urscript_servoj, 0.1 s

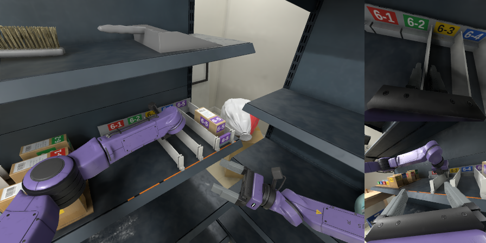R joints 90 76 64 122 56 -40 38, 473 -119 967, 40 90 15, 91 -41 0, 94. L joints 92 11 89 60 15 103 54, 722 117 940, 59 39 -71, 56 -83 0, 23. Torso joints 665. Base. Head 0 34. Camera 139 0 1399, 82 0 -57, 0 -100 0
servoj([1.5691, 1.3275, 1.1174, 2.1372, 0.9723, -0.7002, 0.6629]) # right
rq_move(1) # right
servoj([1.6002, 0.1869, 1.5454, 1.0516, 0.2647, 1.7923, 0.9350]) # left
rq_move(193) # left
set_torso([0.665])
set_base([0.000, 0.000, 0.0000])
set_head([0.0008, 0.6017])

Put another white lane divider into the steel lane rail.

rq_move(0) # right
servoj([1.6505, 0.1786, 1.5576, 1.0379, 0.2813, 1.8304, 0.8839]) # left
set_base([0.000, 0.000, 0.0004])
